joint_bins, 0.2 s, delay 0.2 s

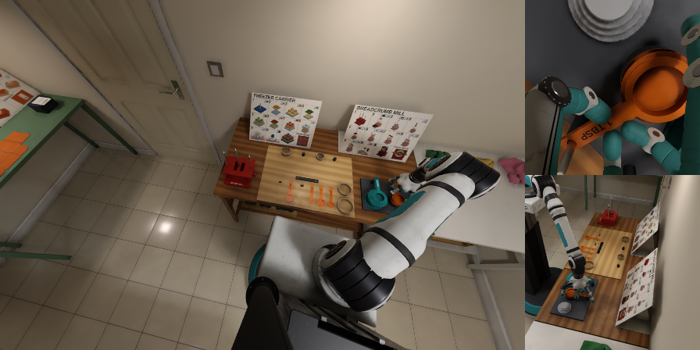R joints 35 72 65 -5 40 -129, 602 -392 56, 1 -7 -100, -13 99 -7, 16, tips 0 -16 132, 93 -30 143, 9 13 132, -9 13 132, -93 -31 143. Torso joints 886. Base. Camera 5 204 964, 45 15 -88, 31 -95 0

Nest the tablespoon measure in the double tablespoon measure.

128 128 128 128 128 128 21 128 127 128 128 128 128 129 129 128 128 128 128 128 128 128 128 128 128 128
